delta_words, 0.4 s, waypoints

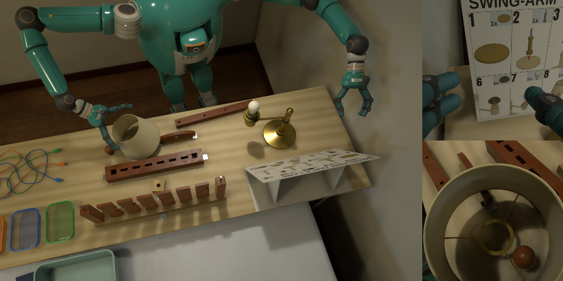R -350 1075 569, 75 66 -10, -23 11 -97, 126, tips 0 -94 133, 12 92 134, -12 93 134. L 519 947 565, 2 61 -79, -100 0 -3, 60, tips 0 39 145, 12 -38 147, -12 -38 147. Base. Camera 1217, 0 90 43, 100 0 0

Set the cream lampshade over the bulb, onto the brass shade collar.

R right 4 down 7 tipaway 0t500500500i500500500m500500500 L right 0t500500500i500500500m500500500 B500500500
